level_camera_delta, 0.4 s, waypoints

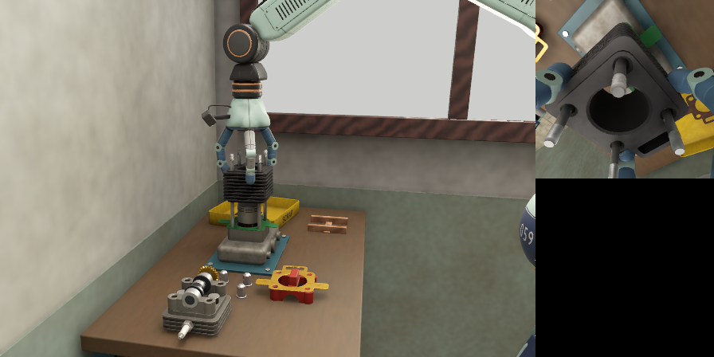R -39 231 969, 1 100 -1, -13 1 99, 85, tips 0 -55 146, 40 25 146, -42 27 146. Base. Camera 411, 0 25 97, 100 -1 0

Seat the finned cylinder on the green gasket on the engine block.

R501523499501500501485t500537493i458474479m542474482 B500500500
